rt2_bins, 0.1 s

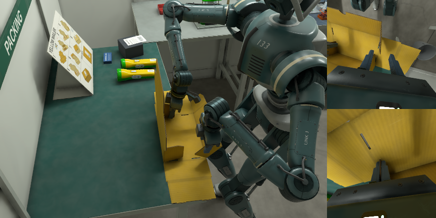R 399 -82 817, 22 -5 -98, 23 97 0, 2. L 333 200 926, 2 -21 -98, 6 98 -20, 44. Base. Camera 603 864 1737, -13 -73 -67, -98 18 -1

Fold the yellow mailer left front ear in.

0 128 128 128 128 128 128 255 128 125 129 140 127 127 124 128 128 128
